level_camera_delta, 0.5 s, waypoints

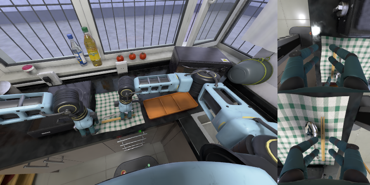R -81 491 251, -14 99 -2, 25 1 -97, 26, tips 19 -21 131, 19 21 131, -19 21 131, -19 -21 131. L -229 466 165, -1 100 -1, -24 1 97, 26, tips 19 21 131, 19 -21 131, -19 -21 131, -19 21 131. Base. Head -14 50. Camera 550, 0 77 64, 100 0 0

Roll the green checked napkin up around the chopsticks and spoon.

R555510467503500484500t500500500i500500500m500500500r500500500 L538535511501500499501i500500500m500500500r500500500 B500500500 E499500
